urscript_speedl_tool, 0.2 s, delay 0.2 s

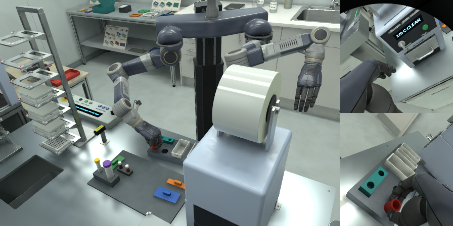R -143 839 967, 2 100 1, 95 -2 -31, 16, tips 15 30 124, 24 61 125, 6 61 125, -10 43 56, -22 42 51. L 451 593 891, 0 100 0, 48 0 88, 96, tips 15 12 123, 21 -106 124, 4 -106 125, -13 -107 122, -28 -104 102. Base. Camera 898, -5 57 82, 100 8 0

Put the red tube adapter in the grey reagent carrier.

speedl(in_tool([-0.001, 0.000, 0.024, 0.00, 0.00, 0.00]), a=5) # right
rq_move(253) # right
set_thumb([0.000, 0.000, 0.000]) # right
set_index([0.000, 0.000, 0.000]) # right
set_middle([0.000, 0.000, 0.000]) # right
set_ring([0.000, 0.000, 0.000]) # right
set_little([0.000, 0.000, 0.000]) # right
speedl(in_tool([0.000, 0.000, 0.000, 0.00, 0.00, 0.00]), a=5) # left
rq_move(0) # left
set_thumb([0.000, 0.000, 0.000]) # left
set_index([0.000, 0.000, 0.000]) # left
set_middle([0.000, 0.000, 0.000]) # left
set_ring([0.000, 0.000, 0.000]) # left
set_little([0.000, 0.000, 0.000]) # left
set_base([0.000, 0.000, 0.00])
